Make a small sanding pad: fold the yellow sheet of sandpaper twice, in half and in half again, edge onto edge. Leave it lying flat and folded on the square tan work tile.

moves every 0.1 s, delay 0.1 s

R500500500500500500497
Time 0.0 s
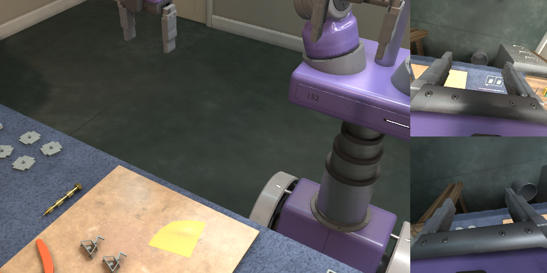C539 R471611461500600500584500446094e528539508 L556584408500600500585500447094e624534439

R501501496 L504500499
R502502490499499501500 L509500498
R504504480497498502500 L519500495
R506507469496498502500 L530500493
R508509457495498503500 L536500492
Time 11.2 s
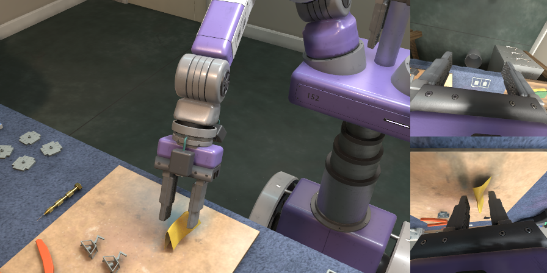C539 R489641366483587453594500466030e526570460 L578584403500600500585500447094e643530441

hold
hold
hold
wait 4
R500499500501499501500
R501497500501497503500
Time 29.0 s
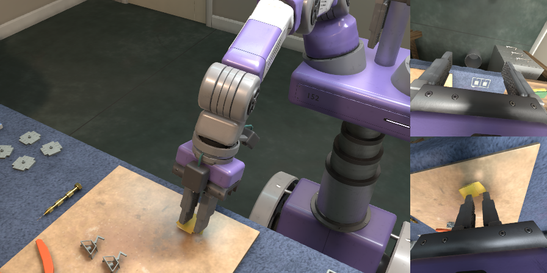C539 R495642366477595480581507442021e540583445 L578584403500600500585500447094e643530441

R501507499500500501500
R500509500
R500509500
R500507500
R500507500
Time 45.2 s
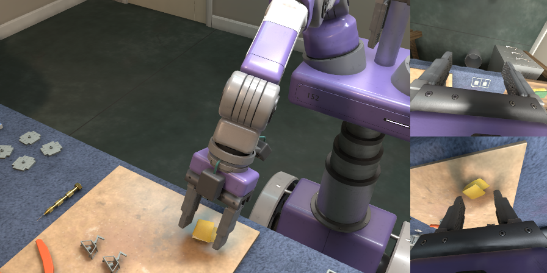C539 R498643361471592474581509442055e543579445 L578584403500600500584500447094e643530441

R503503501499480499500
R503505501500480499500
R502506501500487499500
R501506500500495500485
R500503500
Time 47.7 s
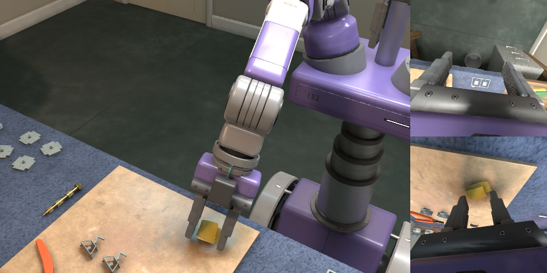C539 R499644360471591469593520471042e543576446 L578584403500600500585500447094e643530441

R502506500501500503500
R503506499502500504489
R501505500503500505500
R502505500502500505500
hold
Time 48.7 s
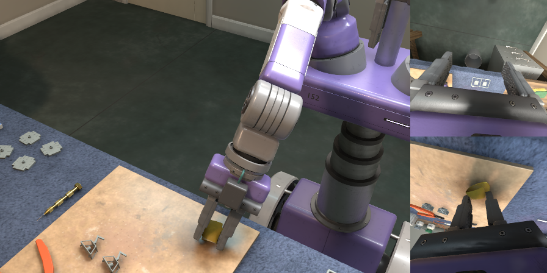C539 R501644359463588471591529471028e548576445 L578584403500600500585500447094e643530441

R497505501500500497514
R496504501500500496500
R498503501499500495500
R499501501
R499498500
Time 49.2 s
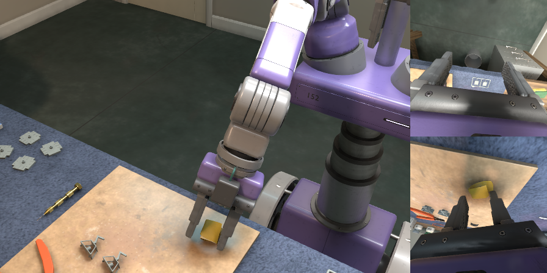C539 R499644360468590470593524471042e545576446 L578584403500600500585500447094e643530441

R500494500500500499500
R500491500499500497500
R500492502499500492500
R501493504499500488500
R501494504498500487500
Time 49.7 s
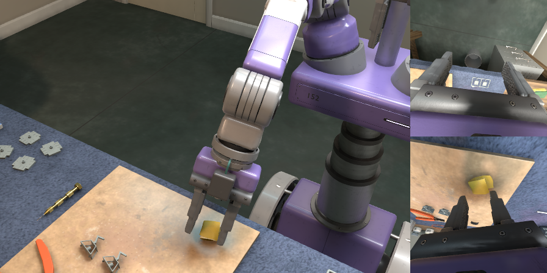C539 R500641360474592469594517471042e542576447 L578584403500600500585500447094e643530441

R501495504498500487500
R501497503499500491500
hold
hold
hold
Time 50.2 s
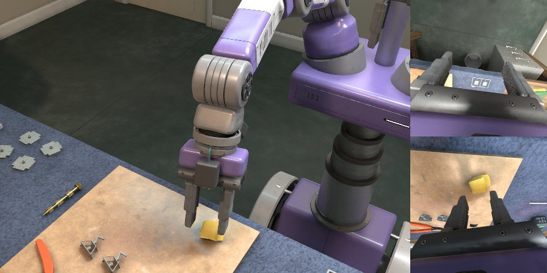C539 R500639362490594467596500471042e536577449 L578584403500600500585500447094e643530441

hold
hold
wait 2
R501502500501500503504
R502504501502501506500
R503506501502501508500
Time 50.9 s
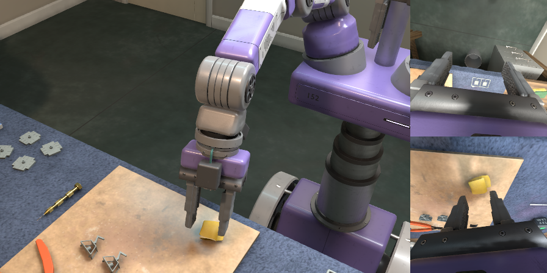C539 R500640362487594468596503471042e537577449 L578584403500600500585500447094e643530441

R504507502502500510500
R502509502502500508500
R501509501502500504500
R500508500
R500505500
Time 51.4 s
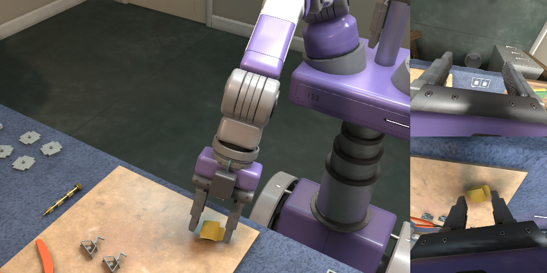C539 R501644363476593472594516470046e542574448 L578584403500600500585500447094e643530441

hold
hold
hold
R500501500500500500492
hold
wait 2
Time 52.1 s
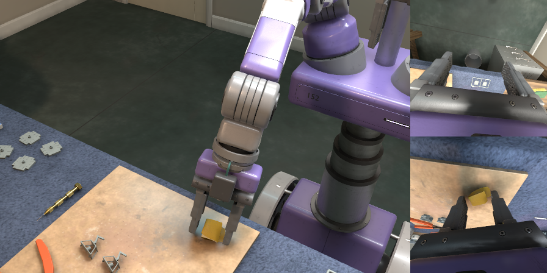C539 R501645363476593472594515470045e542574448 L578584403500600500585500447094e643530441

hold
hold
R500501499500500501492
R500501499501500503500
R500500500501500503500
hold
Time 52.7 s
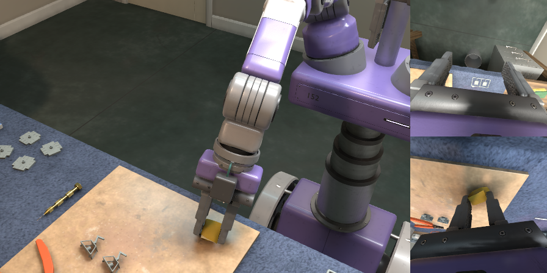C539 R501645363474593472594517471030e543574447 L578584403500600500585500447094e643530441

R500501500500500501500
hold
hold
R498501500500500498508
R497501501499500496520
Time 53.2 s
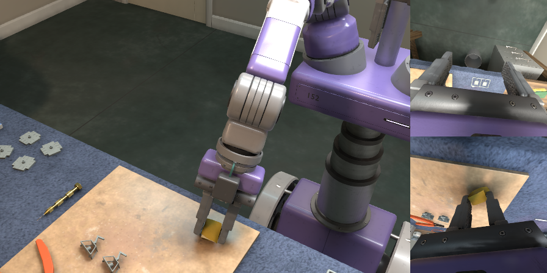C539 R501645363472592472594519471030e544574447 L578584403500600500585500447094e643530441

R500500500498500493500
R504499499497500491500
R505500498498500493500
R505500498
R509500497
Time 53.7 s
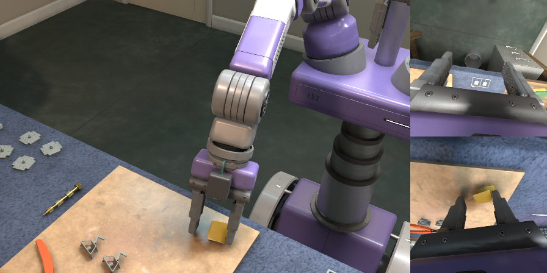C539 R502645362483594470595507470050e539575449 L578584403500600500585500447094e643530441

R513499496
R514500496
R514500496
R514500495
R514500495
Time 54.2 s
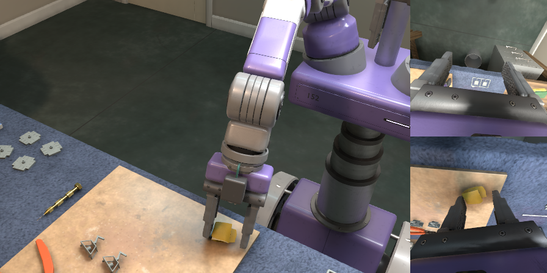C539 R509645361484594470595507470050e543574447 L578584403500600500585500447094e643530441

R514500496
R513500496
R509500497
R506500498
hold
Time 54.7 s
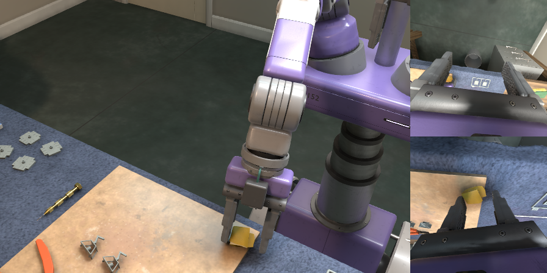C539 R515645358484594470595507470050e546573446 L578584403500600500585500447094e643530441

hold
hold
R499501501501500505496
R498501502502500509492
R498501502503500510500
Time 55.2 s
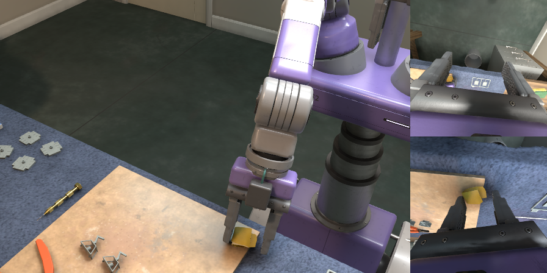C539 R516645358479593470595512470050e548573446 L578584403500600500585500447094e643530441

R498501502503500509486
R499501501502500506500
R500501500501500504494
R502502500501500503500
R502503500501500502494
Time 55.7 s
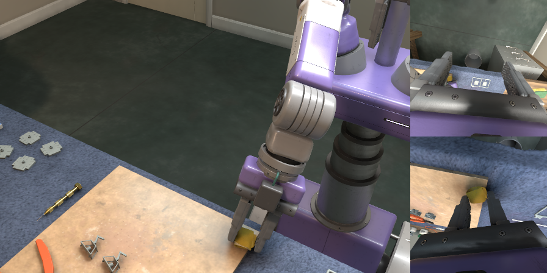C539 R515645359468591474592525471034e553572444 L578584403500600500585500447094e643530441

R503503499501500502500
R504505499502500502500
hold
hold
hold
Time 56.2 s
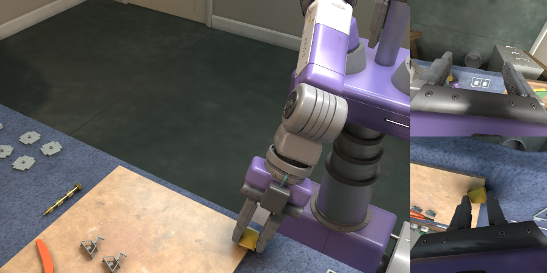C539 R516644359464590475591529472030e556573443 L578584403500600500585500447094e643530441

R500502500
R499500501
R496499502
R493497505
R488497507
R484498509
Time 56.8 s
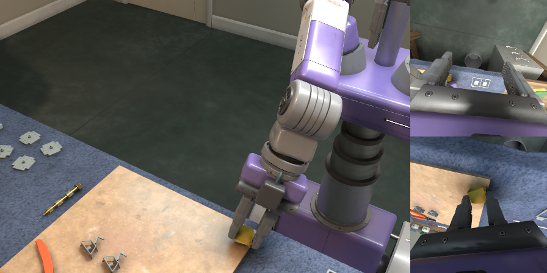C539 R514643360465590475592528472029e555572444 L578584403500600500585500447094e643530441

R482500510
R483500510
R485501509499500499500
R488502507
R492503504500500499500
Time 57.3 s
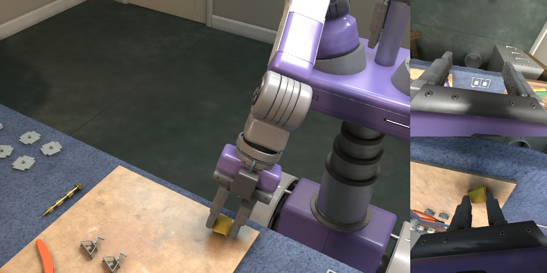C539 R505644365465590475592527471029e550569447 L578584403500600500585500447094e643530441

R497503501500500499494
R501503500
R502503500
hold
hold
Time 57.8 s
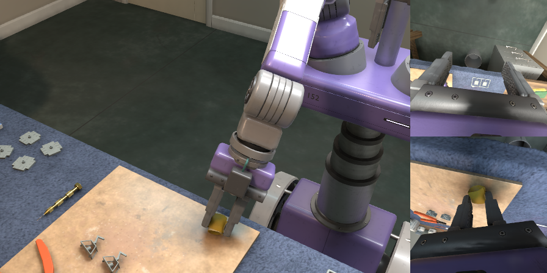C539 R504644366466590474592526471027e548568448 L578584403500600500585500447094e643530441

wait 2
R500503500500500496510
R500502500499500494519
R499501501498500493500
R499500500498500493500
R499498500498500495500
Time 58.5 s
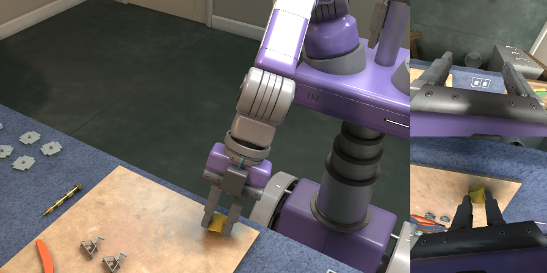C539 R504644366472592473594520471026e545568449 L578584403500600500585500447094e643530441

R500494500499500496500
R500492501501500494500
R499492500502500491500
R498494500503501490500
R498494501503501490500
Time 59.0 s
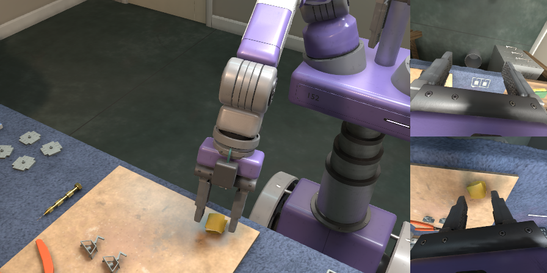C539 R504641366483595473595508471046e540571450 L578584403500600500585500447094e643530441

hold
R500499500500500498500
hold
hold
R500501500501500502469
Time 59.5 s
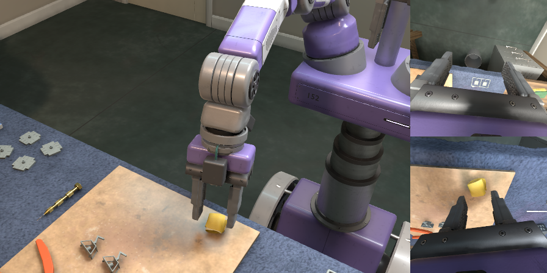C539 R503640366492597475595500470046e537576449 L578584403500600500585500447094e643530441

R500502501503500505500
R500504502504500508500
R500504502505500510500
R500504502505500509500
R500504501504500507500
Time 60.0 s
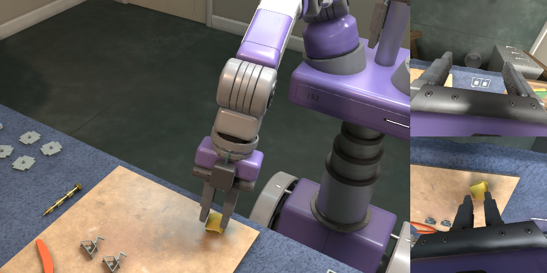C539 R503641367480596482595514471016e541575447 L578584403500600500585500447094e643530441

R500505501502500504500
R500505500
R501505500
R502506499
R503506499
